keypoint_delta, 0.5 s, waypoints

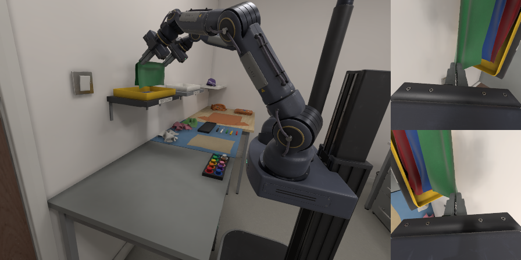R -168 -29 1058, -69 69 23, -65 -72 22, 2. L -236 -26 859, -69 69 22, 66 72 -22, 2. Base. Camera 480, 3 31 95, 100 -8 0

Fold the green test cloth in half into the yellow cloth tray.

R445511524482483505491487502 L443511523490489504487480505 B500500500
